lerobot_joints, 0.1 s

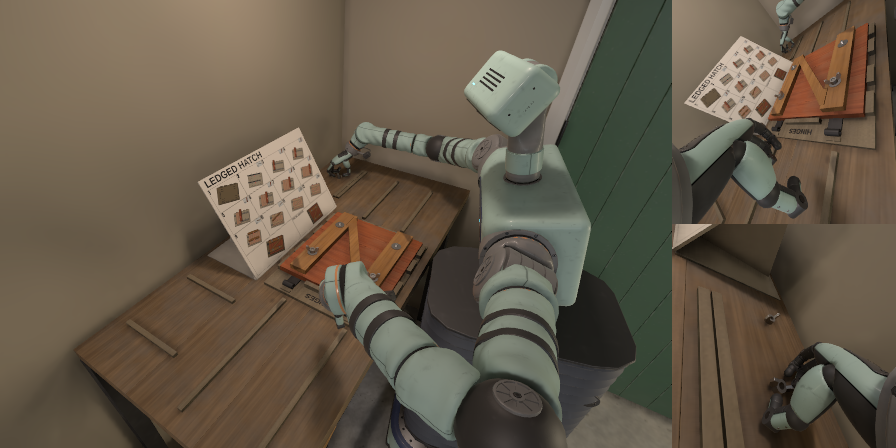R joints 45 64 -18 58 105 -70 -17, 609 -499 3, 0 0 -100, 92 39 0, 17, tips 14 19 90, 14 60 91, 5 37 62. L joints 31 107 -23 137 109 -43 10, 394 252 122, 0 0 -100, -64 77 0, 27, tips 13 -12 91, 13 -67 91, 6 -37 62. Torso joints 165. Base. Camera 250 709 713, 23 -76 -60, -95 -30 1
{"right_j1.pos": 44.5, "right_j2.pos": 63.7, "right_j3.pos": -17.5, "right_j4.pos": 58.4, "right_j5.pos": 105.1, "right_j6.pos": -69.6, "right_j7.pos": -17.4, "right_grip.pos": 21, "right_thumb_x.pos": 14.2, "right_thumb_y.pos": 18.8, "right_thumb_z.pos": 90.1, "right_index_x.pos": 14.0, "right_index_y.pos": 59.8, "right_index_z.pos": 91.4, "right_middle_x.pos": 5.4, "right_middle_y.pos": 36.7, "right_middle_z.pos": 62.5, "left_j1.pos": 30.9, "left_j2.pos": 106.8, "left_j3.pos": -22.6, "left_j4.pos": 137.3, "left_j5.pos": 109.1, "left_j6.pos": -43.5, "left_j7.pos": 10.3, "left_grip.pos": 34, "left_thumb_x.pos": 13.0, "left_thumb_y.pos": -12.1, "left_thumb_z.pos": 90.8, "left_index_x.pos": 13.0, "left_index_y.pos": -66.9, "left_index_z.pos": 91.4, "left_middle_x.pos": 5.6, "left_middle_y.pos": -36.7, "left_middle_z.pos": 62.4, "t1.pos": 165.2, "forward.pos": 0.0, "left.pos": 0.0, "turn_left.pos": 0.0}

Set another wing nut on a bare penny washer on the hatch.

{"right_j1.pos": 44.4, "right_j2.pos": 63.1, "right_j3.pos": -17.6, "right_j4.pos": 57.7, "right_j5.pos": 104.6, "right_j6.pos": -69.1, "right_j7.pos": -18.2, "right_grip.pos": 21, "right_thumb_x.pos": 14.5, "right_thumb_y.pos": 18.8, "right_thumb_z.pos": 90.3, "right_index_x.pos": 13.7, "right_index_y.pos": 60.2, "right_index_z.pos": 91.7, "right_middle_x.pos": 5.4, "right_middle_y.pos": 36.7, "right_middle_z.pos": 62.6, "left_j1.pos": 31.0, "left_j2.pos": 106.5, "left_j3.pos": -22.6, "left_j4.pos": 137.3, "left_j5.pos": 109.1, "left_j6.pos": -43.8, "left_j7.pos": 10.5, "left_grip.pos": 33, "left_thumb_x.pos": 13.8, "left_thumb_y.pos": -12.2, "left_thumb_z.pos": 91.0, "left_index_x.pos": 13.4, "left_index_y.pos": -67.4, "left_index_z.pos": 91.1, "left_middle_x.pos": 5.6, "left_middle_y.pos": -36.7, "left_middle_z.pos": 62.5, "t1.pos": 165.2, "forward.pos": -0.1, "left.pos": 0.0, "turn_left.pos": 0.0}
